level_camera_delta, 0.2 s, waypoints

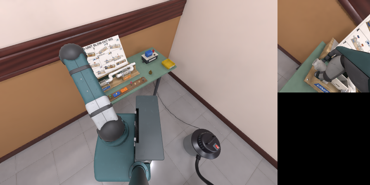R -421 809 571, 3 100 2, -56 0 83, 23, tips 19 21 124, 17 72 126, 7 44 64. Base. Head -90 58. Camera 912, 0 85 53, 100 0 0

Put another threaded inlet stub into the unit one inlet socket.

R500480500500500499505t496497500i498503500m500500506 B500500500
